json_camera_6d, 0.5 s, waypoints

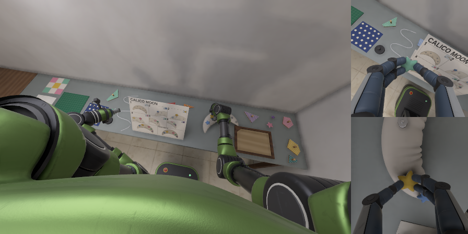R 302 -5 1014, 10 42 90, 20 88 -43, 17, tips 0 -20 144, 12 13 146, -12 15 145. L -363 -32 741, -4 -17 98, 97 -25 0, 14, tips 0 16 145, 12 -15 146, -12 -15 146. Base. Head 11 64. Camera 985, 0 -44 -90
{"right": {"position": [0.302, -0.005, 1.014], "rotation": [0.974, -0.224, -0.004, 0.201, 0.881, -0.428], "gripper": 0.017, "thumb": [0.000, -0.020, 0.144], "index": [0.012, 0.013, 0.146], "middle": [-0.012, 0.015, 0.145]}, "left": {"position": [-0.363, -0.032, 0.741], "rotation": [-0.243, -0.953, -0.179, 0.969, -0.246, -0.005], "gripper": 0.014, "thumb": [0.000, 0.016, 0.145], "index": [0.012, -0.015, 0.146], "middle": [-0.012, -0.015, 0.146]}, "base": [0.000, 0.000, 0.000], "head": [0.193, 1.119]}

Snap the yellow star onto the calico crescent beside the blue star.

{"right": {"position": [0.300, -0.001, 1.020], "rotation": [0.984, -0.178, -0.028, 0.149, 0.890, -0.430], "gripper": 0.004, "thumb": [0.000, -0.019, 0.144], "index": [0.012, 0.004, 0.143], "middle": [-0.012, 0.019, 0.146]}, "left": {"position": [-0.363, -0.032, 0.741], "rotation": [-0.243, -0.953, -0.179, 0.969, -0.246, -0.005], "gripper": 0.000, "thumb": [0.000, 0.002, 0.140], "index": [0.012, -0.004, 0.142], "middle": [-0.012, -0.004, 0.142]}, "base": [0.000, 0.000, 0.000], "head": [0.193, 1.119]}
